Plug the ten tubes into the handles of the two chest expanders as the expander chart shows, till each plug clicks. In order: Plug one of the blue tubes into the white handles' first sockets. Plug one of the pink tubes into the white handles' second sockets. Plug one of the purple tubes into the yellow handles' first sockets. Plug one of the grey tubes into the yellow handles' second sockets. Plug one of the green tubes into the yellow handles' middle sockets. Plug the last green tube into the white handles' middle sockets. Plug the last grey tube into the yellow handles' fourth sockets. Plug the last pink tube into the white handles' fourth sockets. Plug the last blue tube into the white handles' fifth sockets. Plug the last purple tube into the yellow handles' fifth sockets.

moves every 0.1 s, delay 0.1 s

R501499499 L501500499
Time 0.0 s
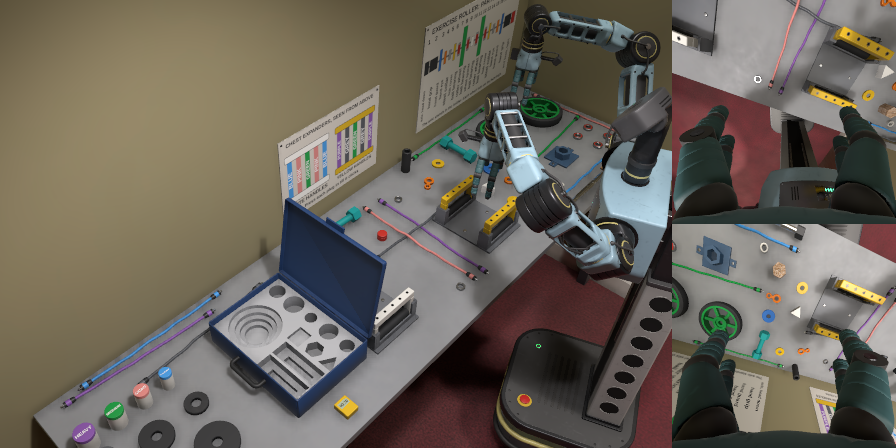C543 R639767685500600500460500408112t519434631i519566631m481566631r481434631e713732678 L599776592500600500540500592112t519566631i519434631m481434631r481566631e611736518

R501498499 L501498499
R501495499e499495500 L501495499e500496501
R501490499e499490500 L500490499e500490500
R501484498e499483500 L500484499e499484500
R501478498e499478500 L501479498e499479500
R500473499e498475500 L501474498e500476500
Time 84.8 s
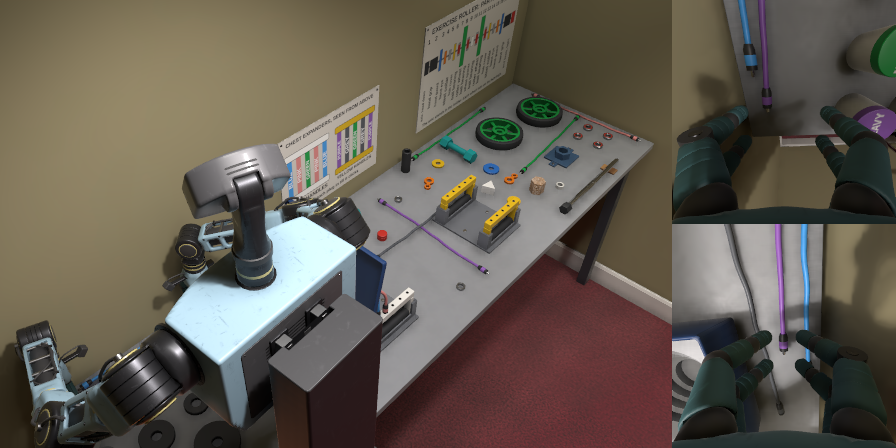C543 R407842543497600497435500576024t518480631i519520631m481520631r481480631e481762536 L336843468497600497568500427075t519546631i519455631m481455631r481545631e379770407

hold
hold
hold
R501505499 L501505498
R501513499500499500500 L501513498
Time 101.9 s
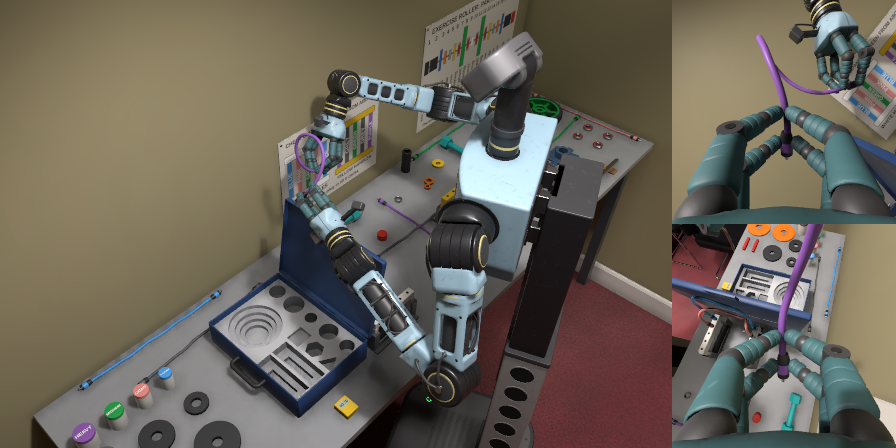C543 R490763588470578445411498547001t518491632i519508632m481511630r481487630e576747637 L486748545452483586544580541001t519508631i519492632m481491630r481515630e561783444

B466442520
B468445519
B470449518
B473454516
B476459514
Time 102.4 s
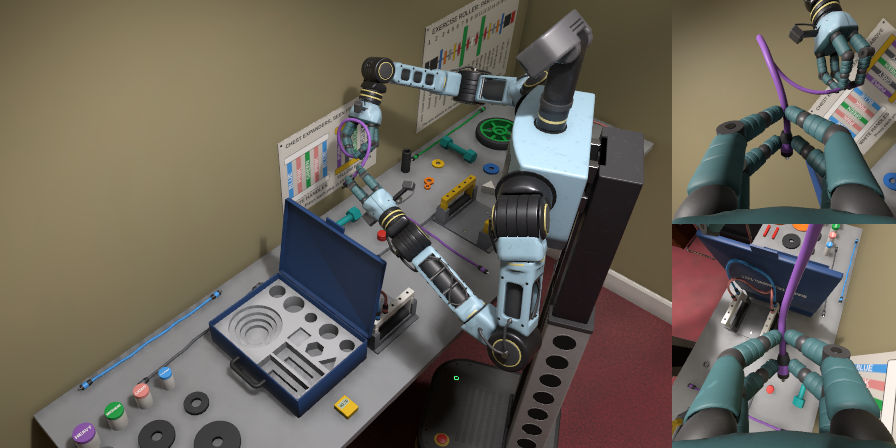C543 R514763603474578443408498540001t518491632i519508632m481511630r481487630e595747657 L513748559446483582541580544001t519508631i519492632m481491630r481515630e595783464

B480466512
B484473510
B488481507
B493489504
B497495501
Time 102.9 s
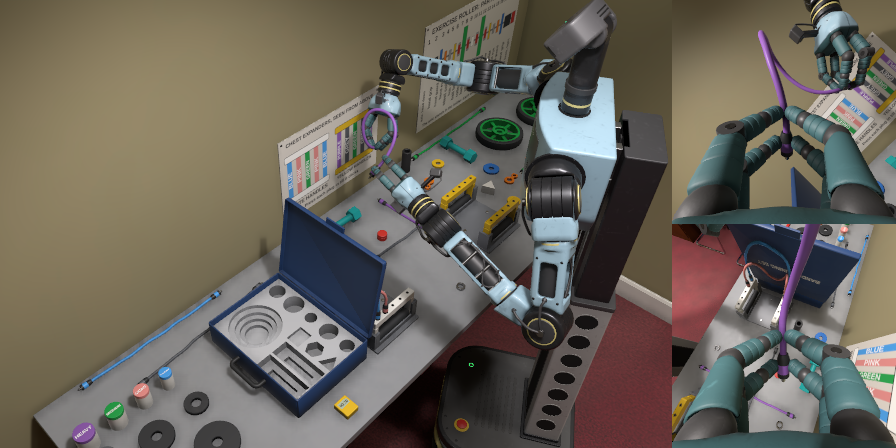C543 R526763612476578442407498536001t518491632i519508632m481511630r481487630e605747669 L528748568443483580539580545001t519508631i519492632m481491630r481515630e613783476

B495495502
B489489505
B483481508
B476474511
B470468514
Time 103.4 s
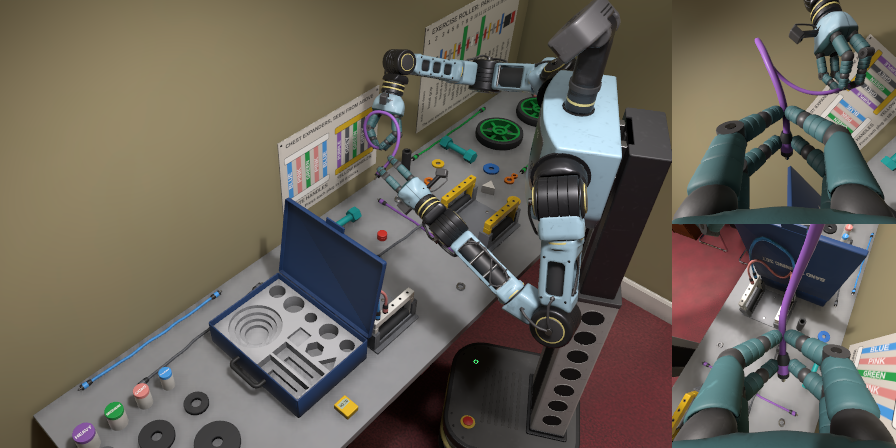C543 R528763612477578442406498535001t518491632i519508632m481511630r481487630e610747673 L530748568442483579539580546001t519508631i519492632m481491630r481515630e621783479

B466463516
B462458518
B458454520
B456452521
B455451521
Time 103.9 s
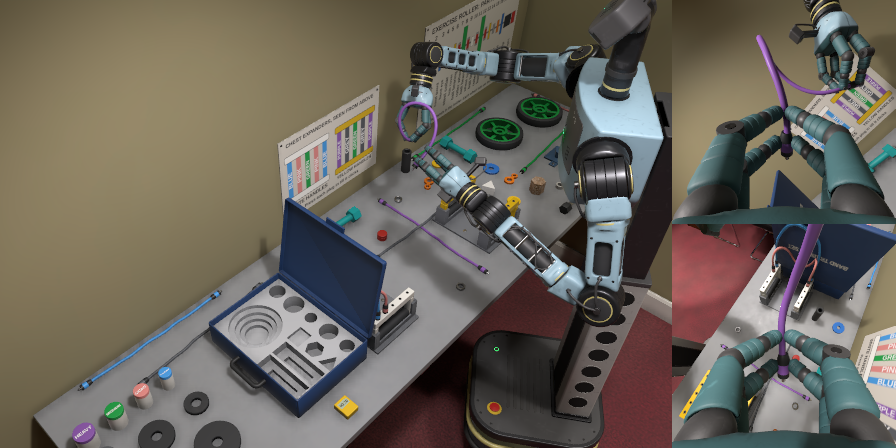C543 R551763621481578440404498528001t518491632i519508632m481511630r481487630e627747686 L556748578436483575536580549001t519508631i519492632m481491630r481515630e650783494

B454450522
B454450522
B456451521
B458454519
B461458518
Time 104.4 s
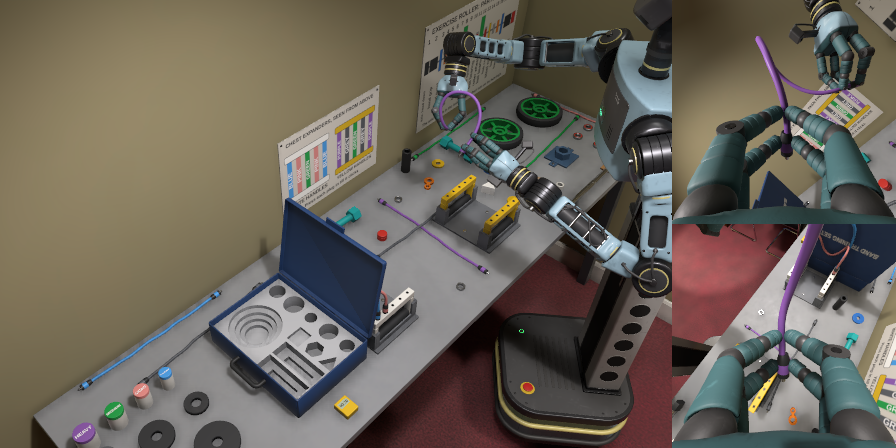C543 R578763634486578439402498520001t518491632i519508632m481511630r481487630e647747704 L586748591431483570531580551001t519508631i519492632m481491630r481515630e686783515

B466463516
B471468514
B476474512
B481480509
B488487505
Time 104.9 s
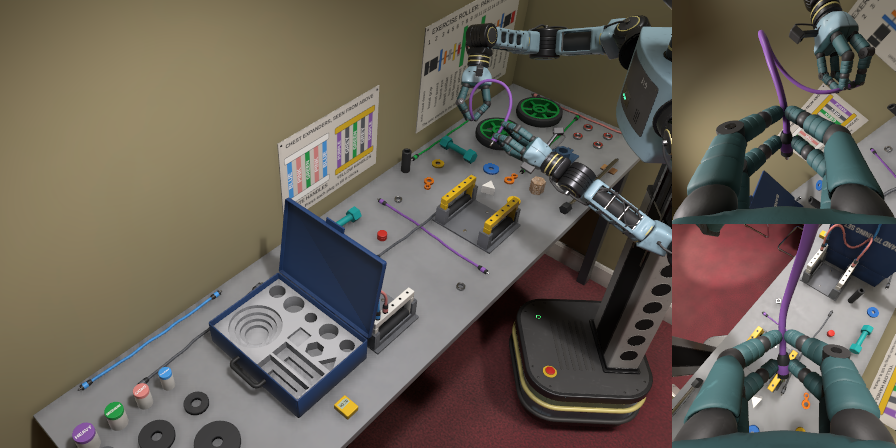C543 R595763645489578438401498515001t518491632i519508632m481511630r481487630e660747718 L607748603426483566528580553001t519508631i519492632m481491630r481515630e710783532

B494494502
hold
hold
hold
hold
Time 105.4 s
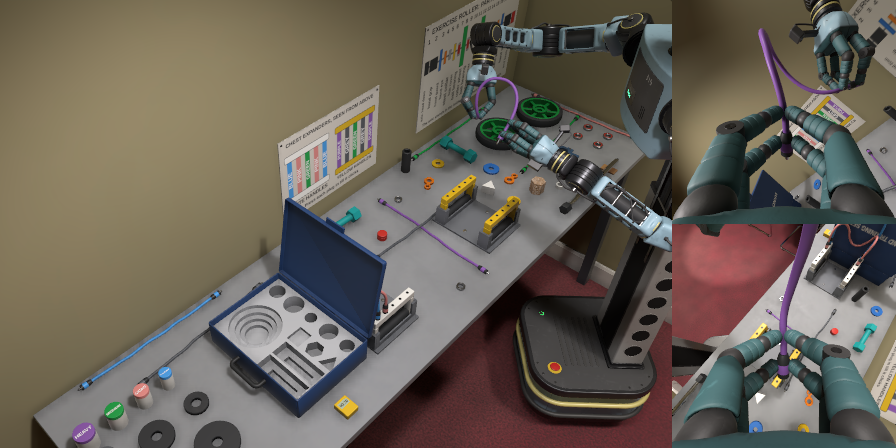C543 R598763647490578438401498514001t518491632i519508632m481511630r481487630e663747721 L610748604426483565528580553001t519508631i519492632m481491630r481515630e715783535

hold
hold
hold
hold
hold
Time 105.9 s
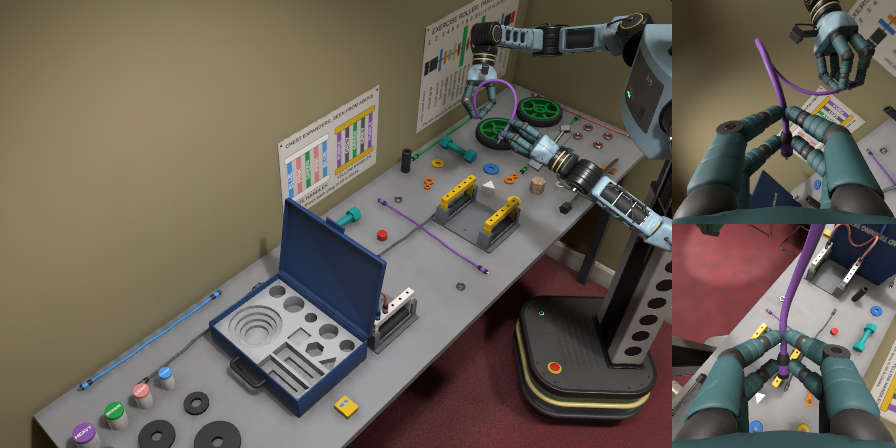C543 R599763647490578438401498514001t518491632i519508632m481511630r481487630e663747721 L610748604426483565528580553001t519508631i519492632m481491630r481515630e715783535

hold
hold
R502501500 L502501500
R501505500e499506499 L501505500e499506500
R501510500e499511499 L501510500e499512501
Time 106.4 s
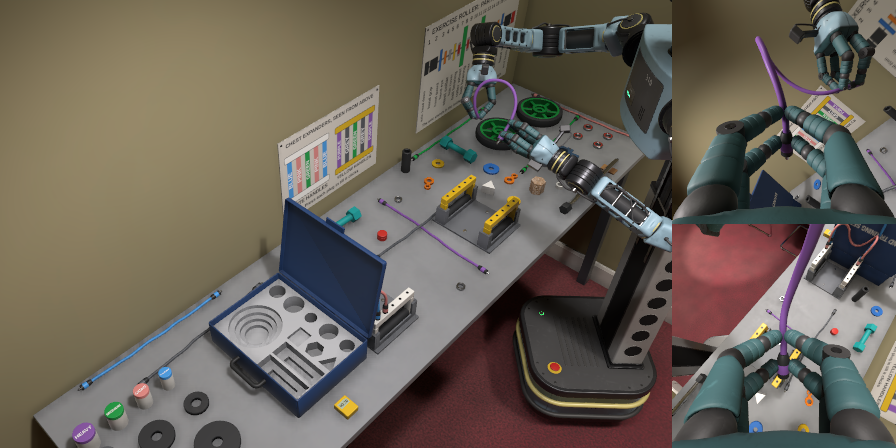C543 R598763647490578438401498514001t518491632i519508632m481511630r481487630e663748721 L610748604426483565528580553001t519508631i519492632m481491630r481515630e715783535

R501512499e499513499 L501512499e499514501
hold
hold
L501500500
hold
hold
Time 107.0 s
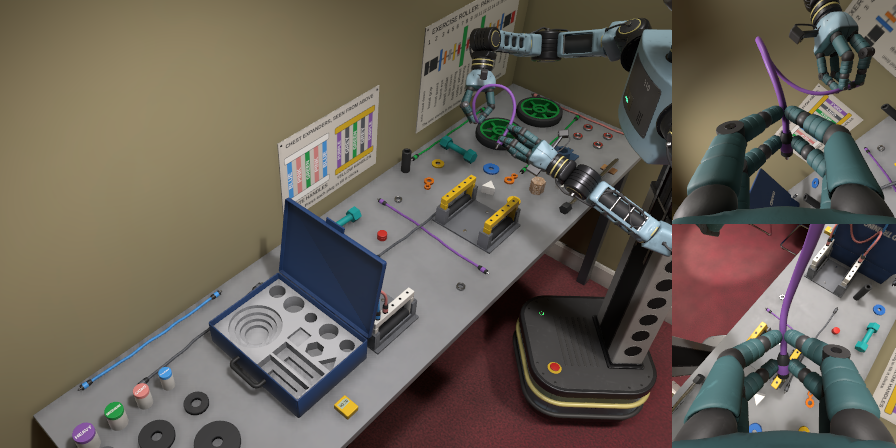C543 R598767647490578438401498514001t518491632i519508632m481511630r481487630e663751721 L610752604426483565528580553001t519508631i519492632m481491630r481515630e715786535

hold
R500503500498501501500 L502504500501499499500
R499507500496501501500 L503509501503498498500
R498514500493502502500 L504518503507496496500
R496520499490504503500 L504526504510494493500
R494527499487505504500 L504535505513492491500
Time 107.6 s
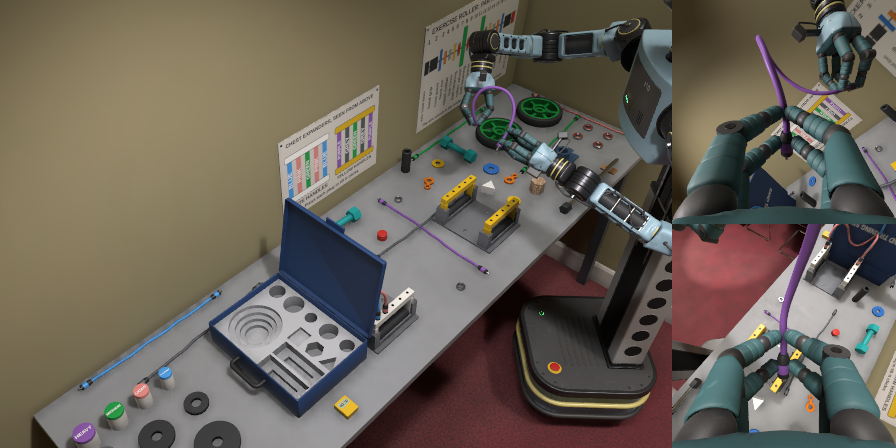C543 R598768646489576436401498514001t518491632i519508632m481511630r481487630e665753722 L610754604425482563528578556000t519508631i519492632m481491630r481515630e717786536

R493531498484506505500 L505541506514491490500
R493534498483506506500 L505544507515491489500
R492535498483506506500 L505544507515491489500
R492535498483506506500 L505544506516490488500
R492536497483507505500 L505544506516490488500
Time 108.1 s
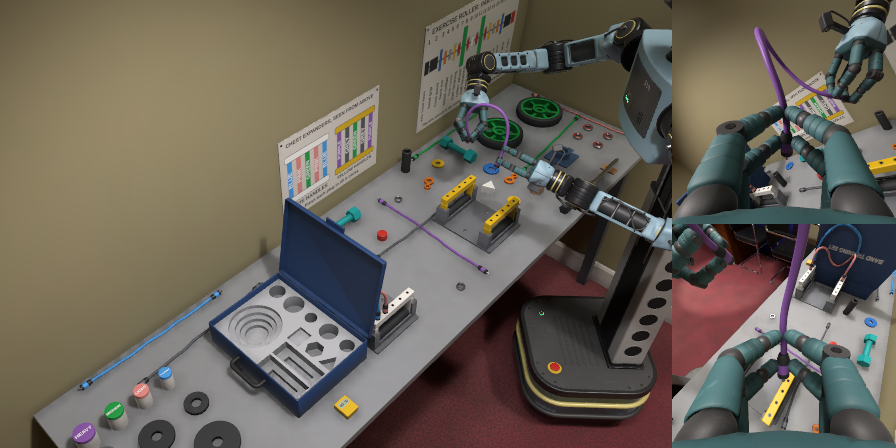C543 R594782645478557421403496523001t518491632i519508632m481511630r481487630e674763722 L611772607414482548530558576000t519508631i519492632m481491630r481515630e724786541

R492536497483507505500 L506545506516490488500
R492535497483507506500 L506545507515490489500
R492535497483507506500 L505544506515490489500
R492535497483507506500 L504543506516490489500
R492535496483506505500 L504543506516490488500
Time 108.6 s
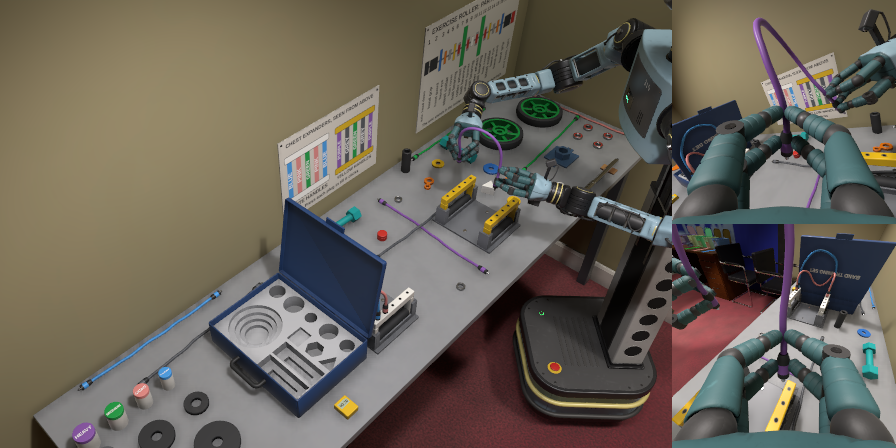C543 R590796644468535412406496533001t518491632i519508632m481511630r481487630e681775714 L613790609406487532525536590000t519508631i519492632m481491630r481515630e726788548

R492535496484506505500 L505543506515491488500
R493534496485506505500 L505542506513492490500
R495533496488505504500 L504540504511493492500
R497530497492504503500 L502534503508495494500
R498525497495502501500 L502527501505497496500
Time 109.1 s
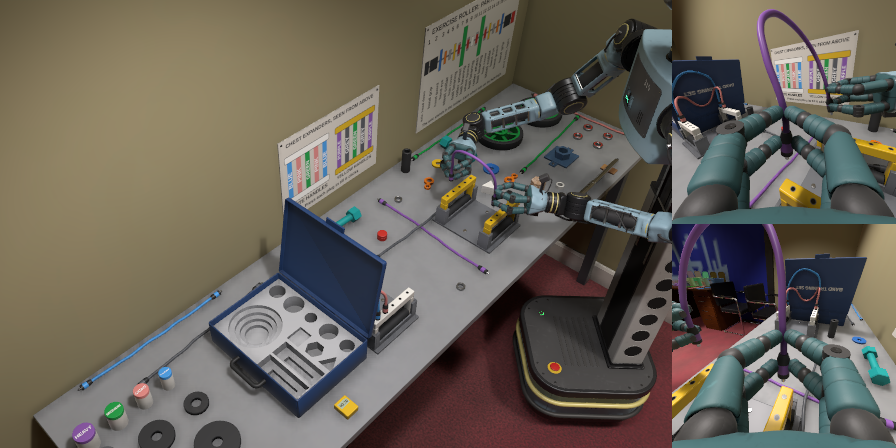C543 R586811643459510409409499541001t518491632i519508632m481511630r481487630e681783699 L614809612401496516516510598000t519508631i519492632m481491630r481515630e724789556

R499518498 L501519500
R501511498 L501512500
R501505499 L501506500
L501502500500500499500
R501500500
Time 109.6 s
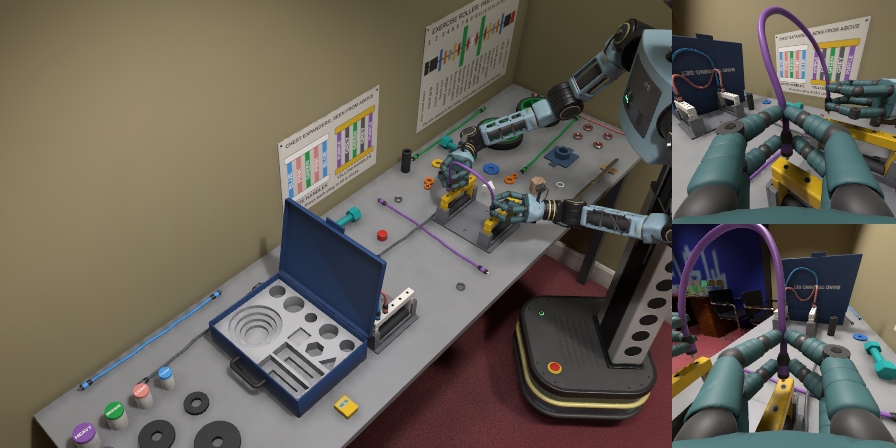C543 R585820642457503410410500544001t518491632i519508632m481511630r481487630e677783693 L615820612401499512512504599000t519508631i519492632m481491630r481515630e721790558

hold
hold
hold
R502499499 L502500500
R504499500 L505500500 B503500500
R508499500 L508500500 B507501500
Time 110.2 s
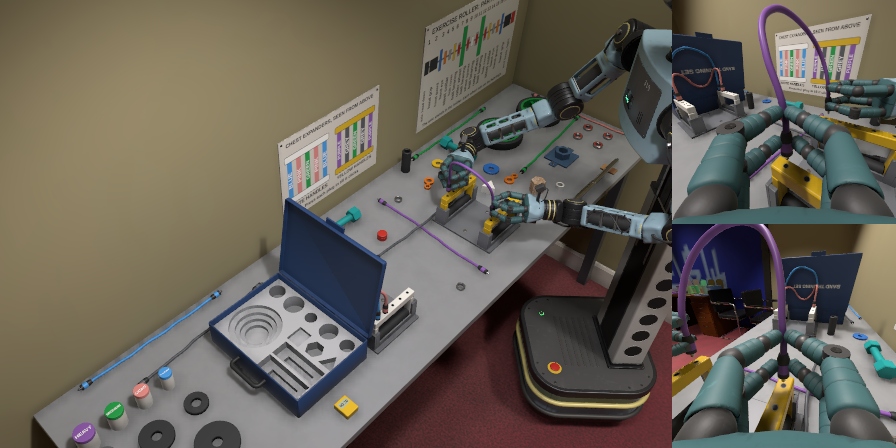C543 R585820642456504410410500544001t518491632i519508632m481511630r481487630e677783693 L615820613401500512512504599000t519508631i519492632m481491630r481515630e721790558

R510500500 L510500500 B510501500
R513500500 L512500499 B511501500
R516500500 L516500500 B513501500
R518499500500500501500 L518499500 B514501500
R517499500e517505509 L517499500 B513501500
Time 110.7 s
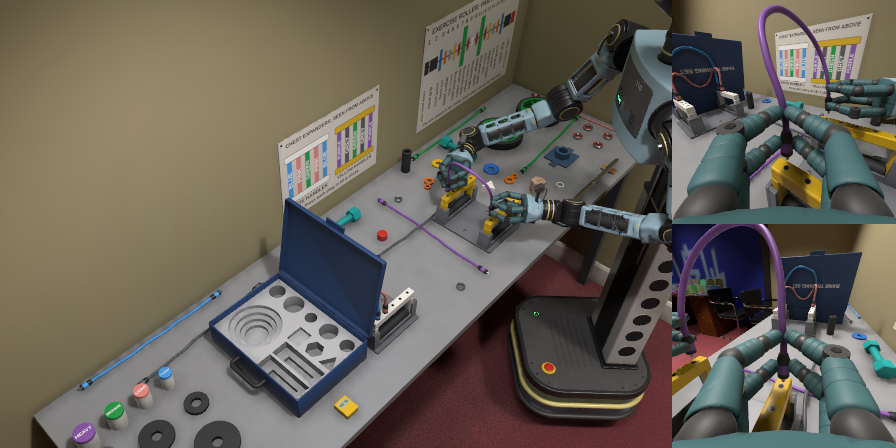C543 R584820643456504410410500544001t518491632i519508632m481511630r481487630e677785695 L614820613401500512512504599000t519508631i519492632m481491630r481515630e719789557

R515499500 L514499500 B512501500
R513499500 L513500500 B510501500
R511499500 L510499500 B507501500
L507499500
hold
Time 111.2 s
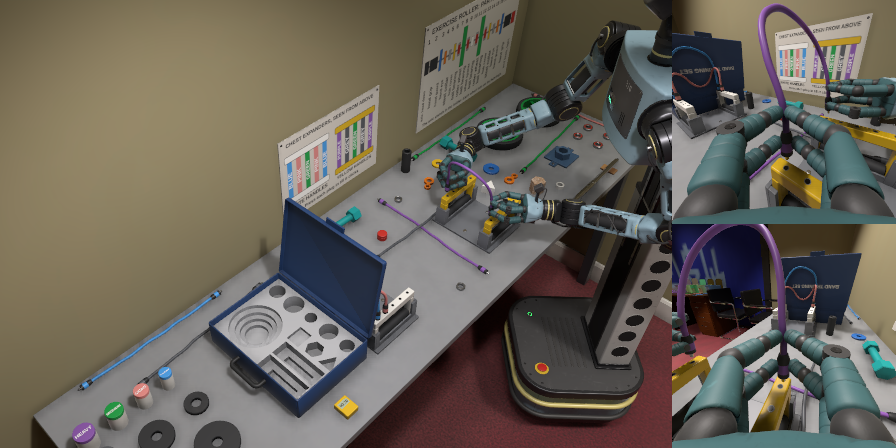C543 R584820643456504410410500544001t518491632i519508632m481511630r481487630e678787697 L614820613401500512512504599000t519508631i519492632m481491630r481515630e716788555

hold
hold
R500500499
hold
hold
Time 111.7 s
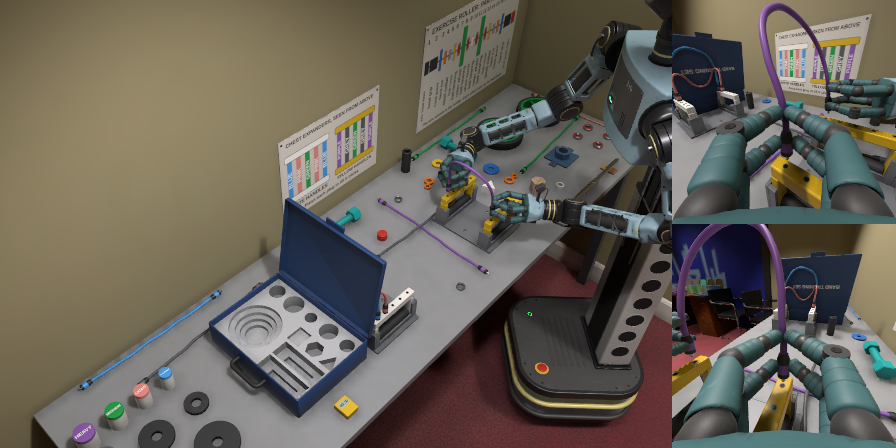C543 R585820643456503410410500544001t518491632i519508632m481511630r481487630e678787697 L614820613401500512512504599000t519508631i519492632m481491630r481515630e717788555

hold
hold
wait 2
R500500499 L500500499
R500500498 L501501498
R501501497 L501502498
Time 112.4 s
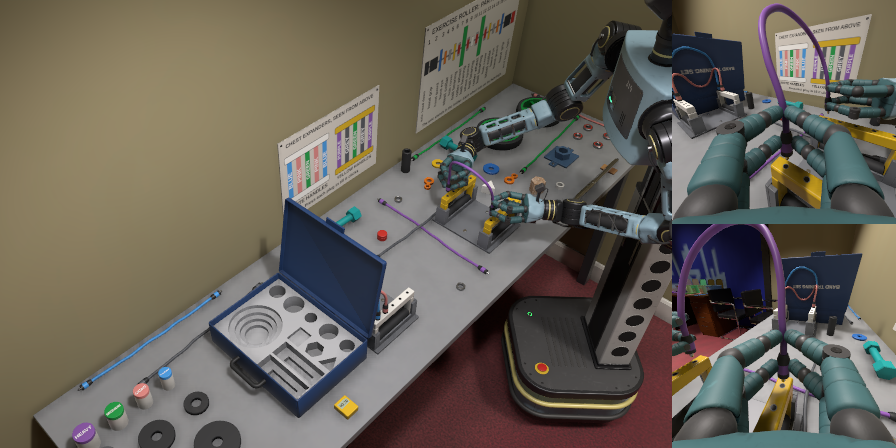C543 R585821642456503410410500544001t518491632i519508632m481511630r481487630e678787697 L614820613401500512512504599000t519508631i519492632m481491630r481515630e717788555

R501501497
L501501499
hold
R501500499
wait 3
Lt500474484
L501499498
hold
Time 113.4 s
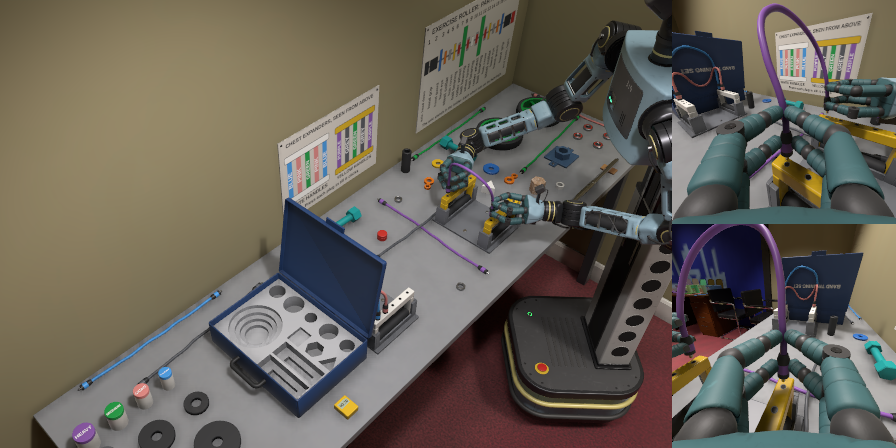C543 R585821642456503410410500544001t518491632i519508632m481511630r481487630e678787697 L615821612401500512512504599000t519508631i519492632m481491630r481515630e716788555

hold
hold
R501501500 L502502500499500504500
R501502500 L503504500498500507500
R501504499 L502505500498500506500
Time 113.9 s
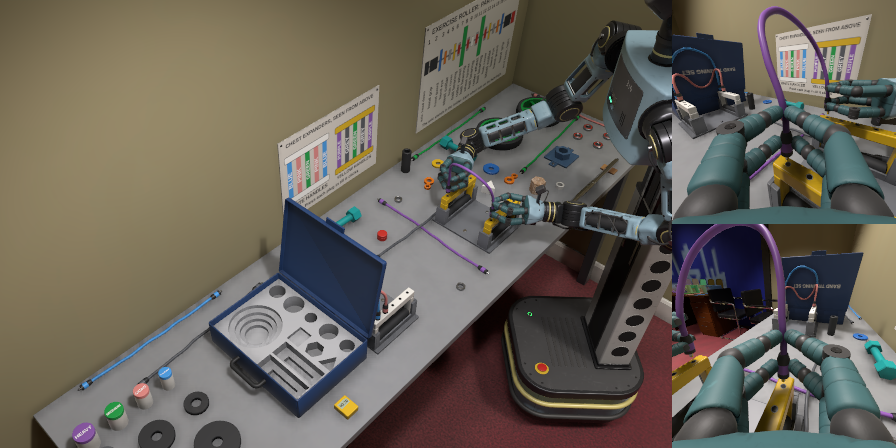C543 R585821642456503410410500544001t518491632i519508632m481511630r481487630e678787697 L615821612401498512512505599000t519508631i519492632m481491630r481515630e716788554

R501504499 L502505500499500504500
R501505499 L501506500
R501506500 L501506499500500500500
R501506500501500500500 L501507499
R502506500 L501506499
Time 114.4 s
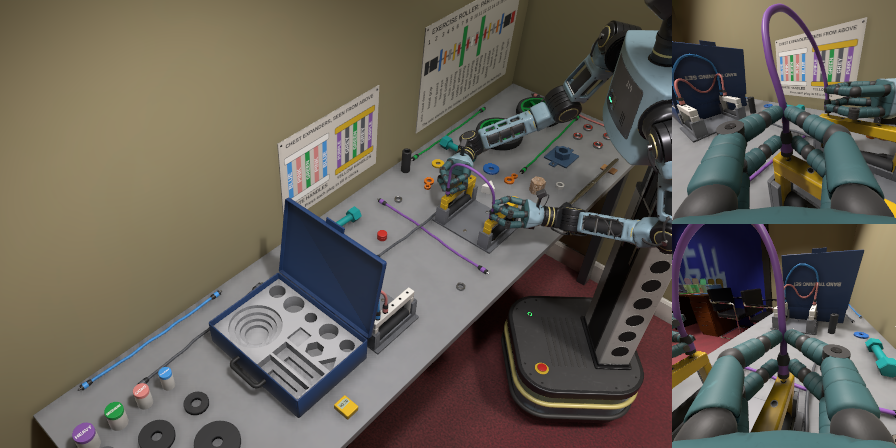C543 R585824642456503410410500544001t518491632i519508632m481511630r481487630e677787696 L615823612401493512512506599000t519508631i519492632m481491629r481515630e713790554

R502505500 L501506499
R501504500501500499500 L501505499499500499500
hold
L500503499
hold
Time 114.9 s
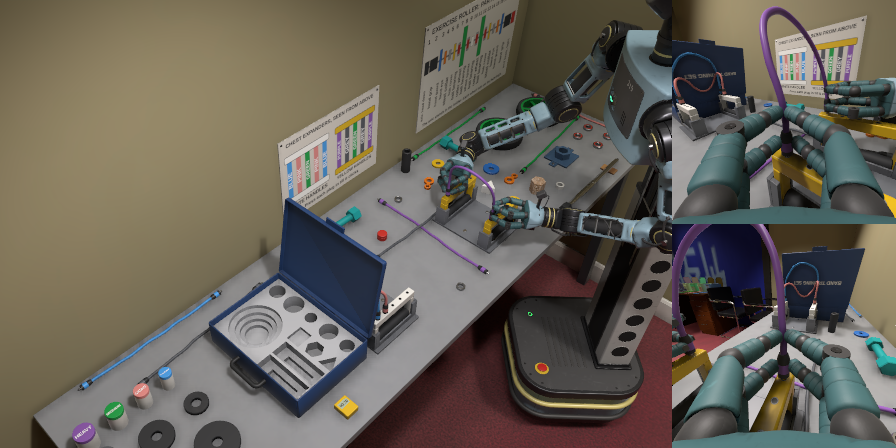C543 R585824642456504410410499544001t518491632i519508632m481511630r481487630e676787695 L615824612401494512512507599000t519508631i519492632m481491629r481515630e712790555

hold
R501506501 L500505499
R501508501501500499500 L501508499500500498500
R501509501502500499500 L501509499
R501510501 L500510499
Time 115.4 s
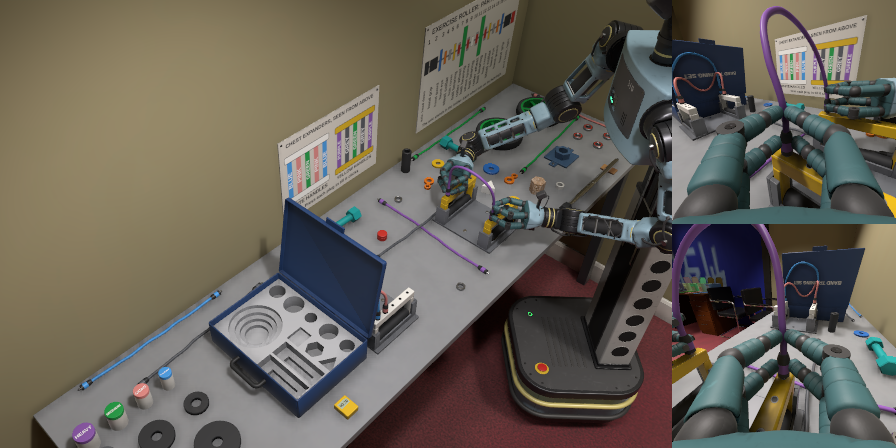C543 R585825642456504410410499544001t518491632i519508632m481511630r481487630e676787695 L615825612401494512512507599000t519508631i519492632m481491630r481515630e712790555

hold
L499506499499500498500
L500506499
hold
L500506499
hold
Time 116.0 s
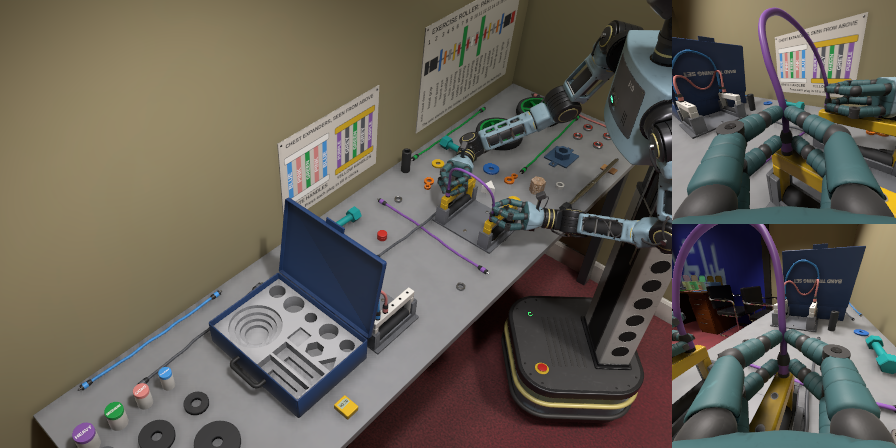C543 R585826642456504410410499544001t518491632i519508632m481511630r481487630e676787695 L616826612401495512512507599000t519508631i519492632m481491630r481515630e712790555

L500505499
R500504500t500528482i500461470m500464475 L500504499500500499500i500538471m500533477r500466479
R501503500t500520488i500471480m500472483r500528484 L500503499t500482490i500529481m500524485r500473486
R501501500500500500500t500503496i500493493m500492495r500509495 L500502499500500500500t500499497i500507494m500505496r500490496
R501500500t500491499i500510499m500507500r500494500 L501501499t500511500i500491499m500491501r500503501
Rt500489501i500512500m500508501r500492501 L501500499t500513501i500488500m500489502r500505502
R501499501t500488501i500513500m500508501r500492501 Lt500512502i500487501m500489502r500505502
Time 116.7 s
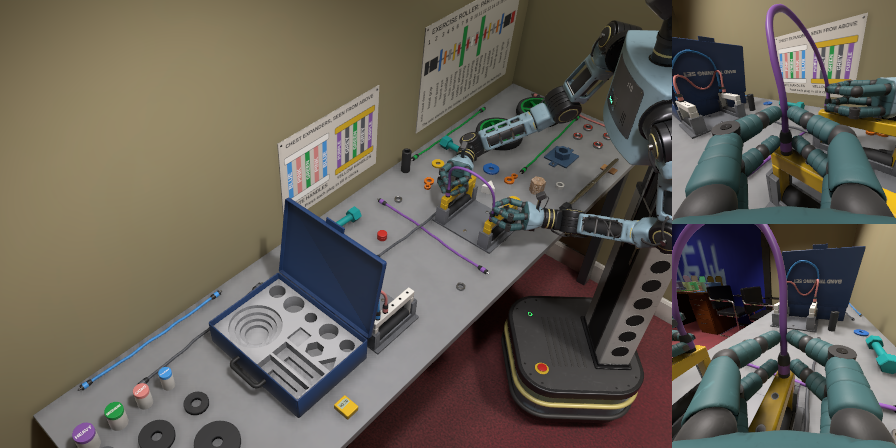C543 R585826642456504410410499544009t518487630i519512630m481515630r481485630e676787695 L616826612401494512512506599009t519514630i519488630m481487630r481517630e712790555

R502498502t500495501i500507501r500495501 L504498499t500504501i500493501m500494501r500504501
R506496508t500499500i500502500m500502500r500499500 L511498499i500498500m500498500r500501500
R510495514t500501500i500499500m500499500 L519497498
R514493521t500507498i500490497m500489497r500510497 L525496495499501500500i500501500
R516492525501499500500t500503500i500497500m500497500r500503500 L527495493498502500500
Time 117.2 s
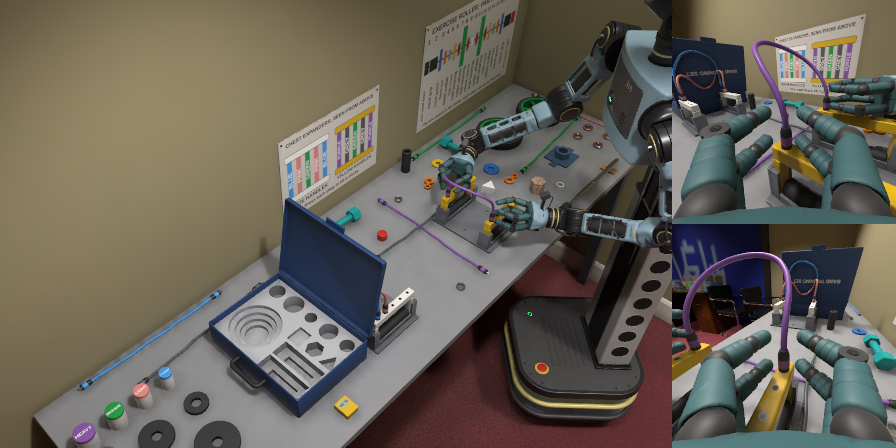C543 R587825646456505410410499544025t518480631i519521631m481520631r481480631e679787697 L619825612401495512512506599025t519520631i519479631m481479631r481520631e714789554

R515492523502499500500t500508497i500488496m500488496r500512496 L520495489495504499500
R513493517503498499500t500499501i500502501m500502501r500498501 L510496484491507499500
R509494509504498499500m500503501 L497497479487510498500
R507496503505497498500i500505502 L488497476485512498500
R505496500505497498500 L482497475484513498500
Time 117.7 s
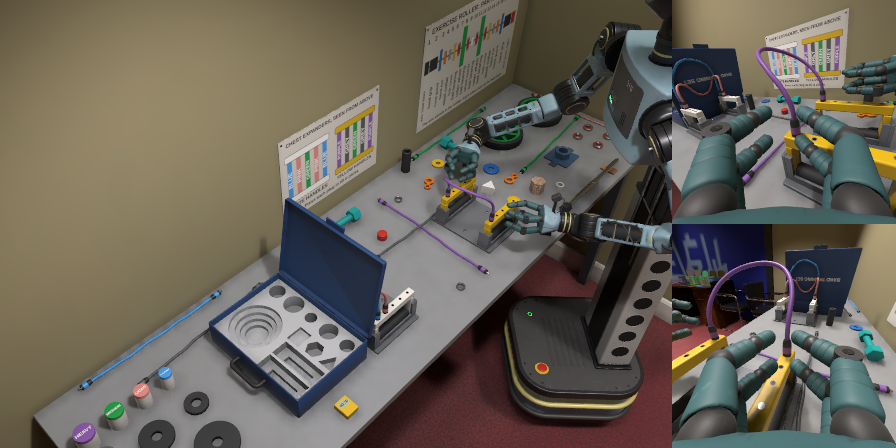C543 R592822654458509410409498542015t518484631i519515630m481514630r481485630e685786704 L625824607402499520520516597024t519520631i519480631m481480631r481520631e720785545

R505497499506497498500 L480497475483514498500
R505497499506497499500 L480497475483514498500
R506497499506497499500 L480497475483514497500
R506496499505496498500 L479497475483514497500
R506497499506496498500 L479497475482514497500
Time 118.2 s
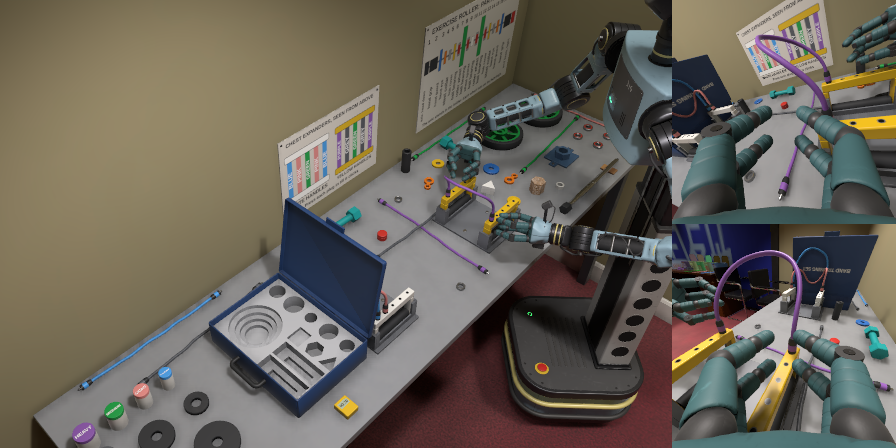C543 R595821653463519409407497538018t518483631i519517631m481517631r481483631e687784709 L616823595410512541542540581024t519520631i519480631m481480631r481520631e717781530

R505497499506497498500e498493513 L479496475482514498500
R505497499506497498500 L480496475483514497500
R505496500505497498500 L480497475483515497500
R505496499505497498500 L480497476483514497500
R505496500506497498500 L481497477484513498500
